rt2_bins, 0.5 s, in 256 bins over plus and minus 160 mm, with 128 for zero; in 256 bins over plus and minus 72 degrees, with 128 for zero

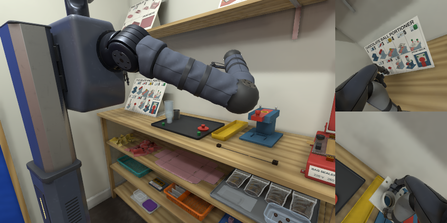R 571 -393 178, -1 0 -100, 99 -12 -1, 39, tips 15 19 124, 23 74 126, 5 73 125, -10 42 56, -22 42 51. L 470 318 249, 0 0 -100, -95 -31 -1, 72, tips 15 12 123, 15 -105 123, 6 -44 74, -10 -40 66, -21 -39 60. Base. Camera -290 -613 348, 77 58 -25, 59 -81 -4

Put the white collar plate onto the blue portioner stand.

0 141 51 135 129 128 137 190 128 128 128 128 128 128 128 128 128 128 128 128 128 128 128 128 128 128 128 128 128 63 128 128 128 128 128 128 128 128 128 128 128 128 128 128 128 128 128 128
